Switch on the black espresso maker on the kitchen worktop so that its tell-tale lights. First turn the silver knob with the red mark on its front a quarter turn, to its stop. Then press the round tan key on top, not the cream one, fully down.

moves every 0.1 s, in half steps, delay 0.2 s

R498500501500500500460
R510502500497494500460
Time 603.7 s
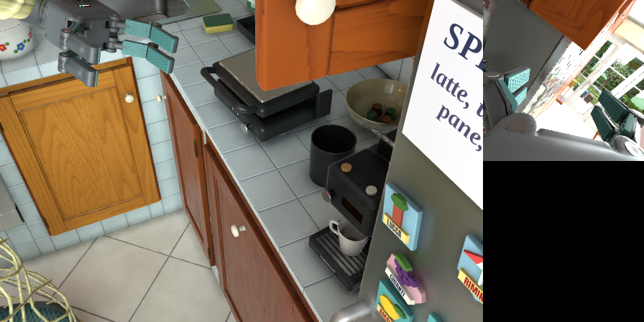C543 R462584388573507432437467429112e382517331

R529506497490486500460
R553514493484478500462
R576524489482472500500
R591536488480468501500
R596546488477466501500
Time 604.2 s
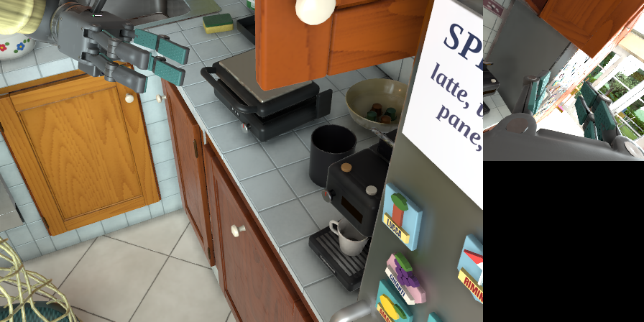C543 R472587387582500443448460425057e385520328

R595558493477466501500
R590568496477464501500
R581578498477464501500
R572584500477466501500e551538490
R563590505477466501500e553540495
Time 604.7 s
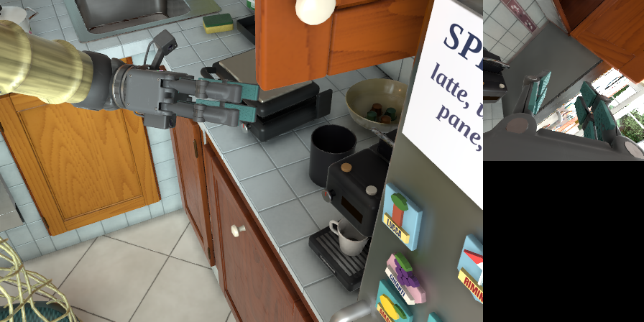C543 R497603385595492471472443423056e397529322

R557596510477464501500e556544496
R550602511477464501500e559548496
R541606513477466501500e560550500
R535604518477466501500e558552504
R529600523476466502500e553550508
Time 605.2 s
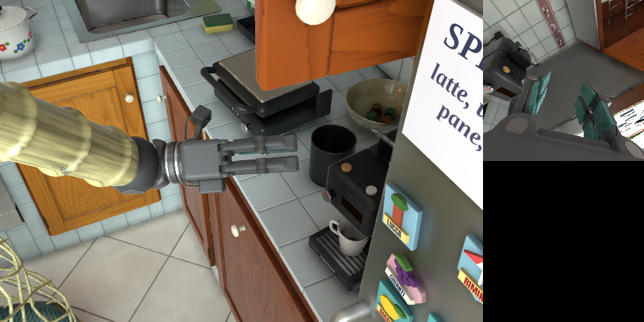C543 R512628387599489503494428431056e412541322

R525592524477466503500e546544509
R517586525478466502500e542540510
R515574524478466502500e534534511
R512564521480468501500e527526511
R511548520482472500500
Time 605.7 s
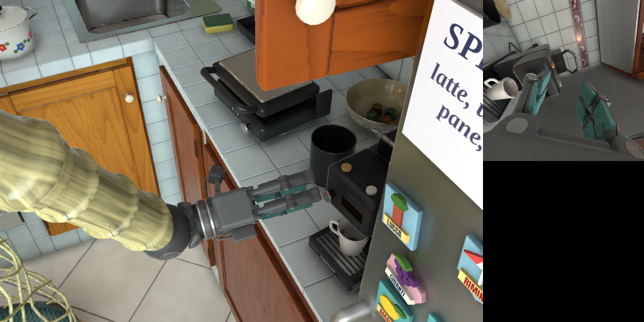C543 R518652393594494535514415449056e425553325

R508540516484478500500
R506528513488484502500
R502520509491488502500
R499508506
R500502503
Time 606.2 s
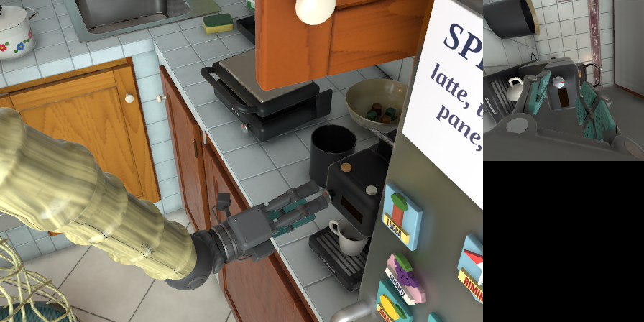C543 R520662397585500552522410463056e429557327

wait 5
R500498503
hold
hold
R501498502
R509500508
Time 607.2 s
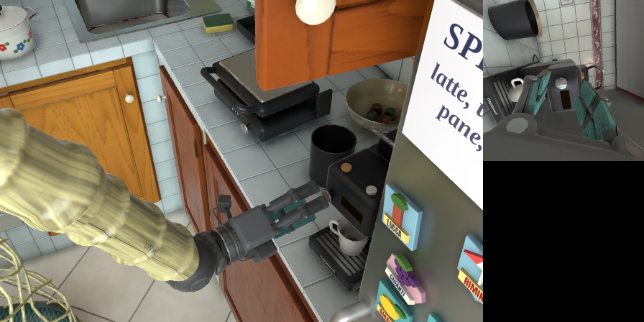C543 R520663397585500553522409464057e429557328

R520504515
R526506520
R529504520500500500484
R523502515
R516500510
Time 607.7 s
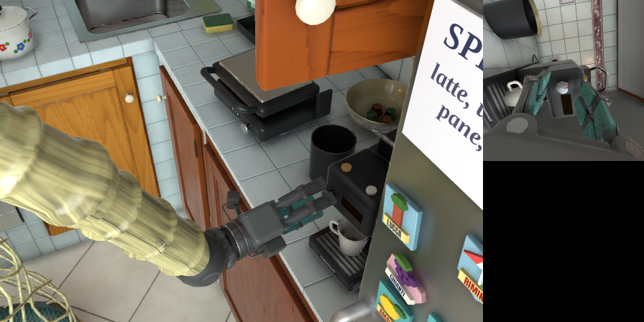C543 R526663401585500553522409464055e432559331

hold
hold
R498500501500500500460
hold
hold
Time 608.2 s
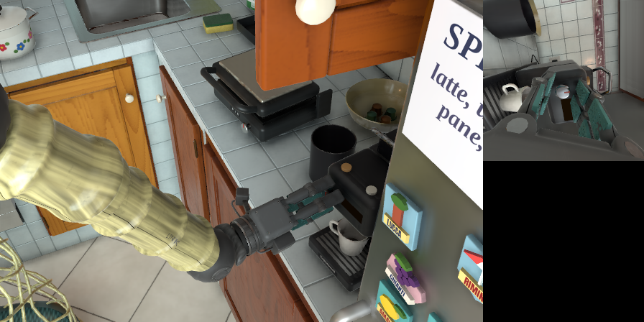C543 R528663402585500553522409464029e433560332

hold
R500498500501500502500e500498503
R500498500516500510500e498508481
R498498501536500522500
R498500501558500536500e494540420
R498500501571500546500
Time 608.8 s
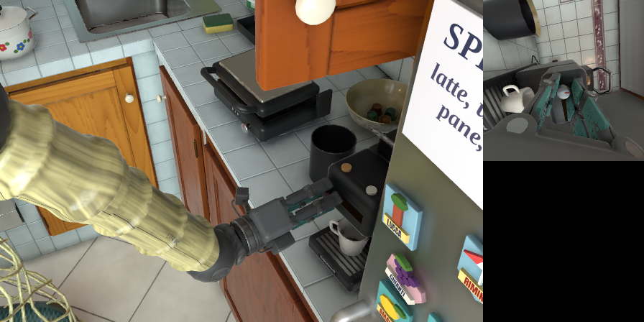C543 R528664402585500553527414457024e432562327

R500500503578500548500e490562400
R498500504579500549500
R498502504579500549500
R497502505576500549500e487574420
R497502505572500547500
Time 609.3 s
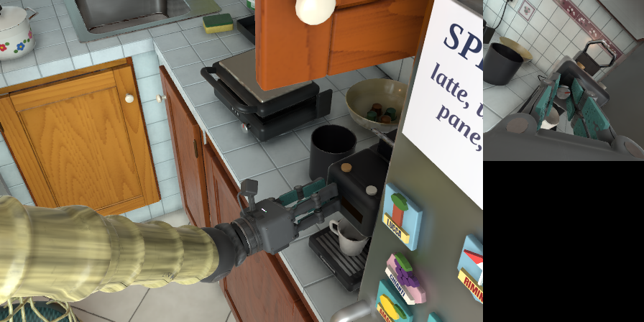C543 R528663402585500553551476418024e429579301

R496502508565500542500
R496502508552500532500e490562454
R496502508537500524500e491556461
R495502509519500513500e494536477
hold
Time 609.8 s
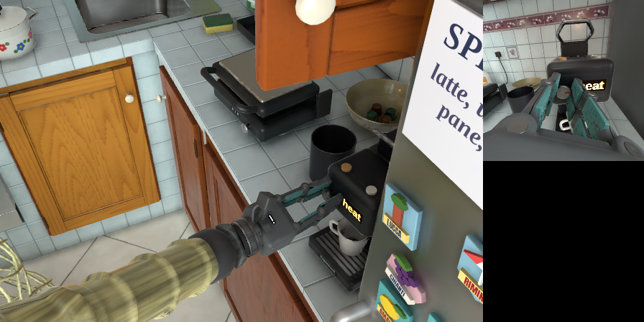C543 R528663401585499553548543423024e426596287

hold
hold
R496500508501498502522
R495500509e500508497
Re498516491
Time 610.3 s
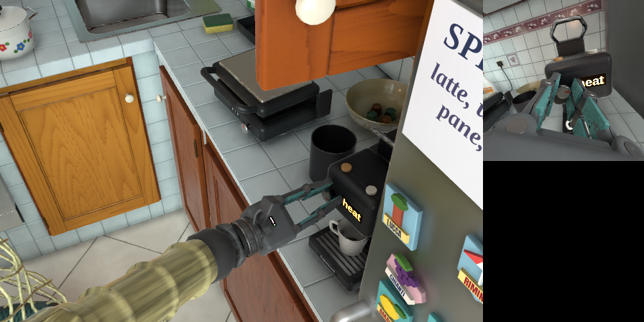C543 R528664401585500552546548425026e426598286

hold
R499500498
R492498496503502503500e493508488
R485496494505502509500e486514480
R480494491510504515500e481516474
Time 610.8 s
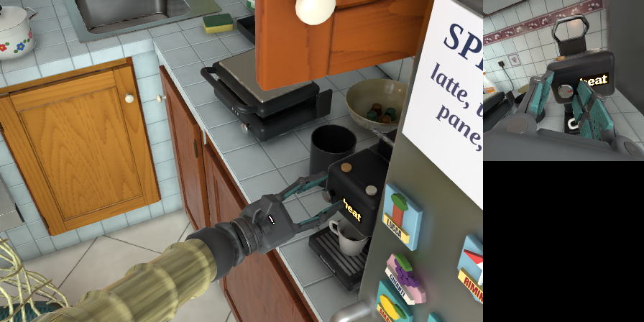C543 R527663402585500552545549426046e425601284

R481488490514508520500e478520469
R481482492519512526500e476522468
R482474494521512529460e476520471
R485468497520512530460e477516472
R492466499520512530460e484514480
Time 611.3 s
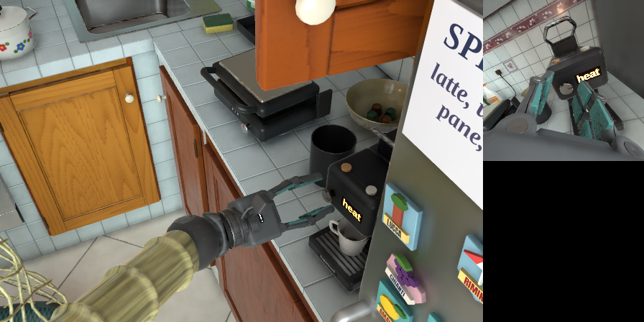C543 R522660399588511546528567431044e419605276

R497462505521510529475e492498494
R502462509521512529500e498476504
R506462511520512530500e502462512
R509466514520512530500
R514468517520512530500
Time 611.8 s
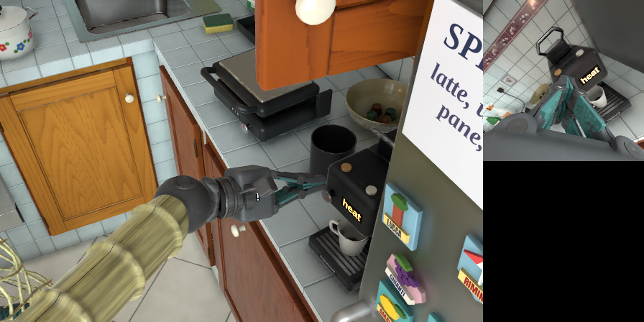C543 R522650400587527540499583445000e417603274

R515472519520512530500
R519474520520512530500
R521476522521512532500
R523480522521512532500
R523486522520514530500
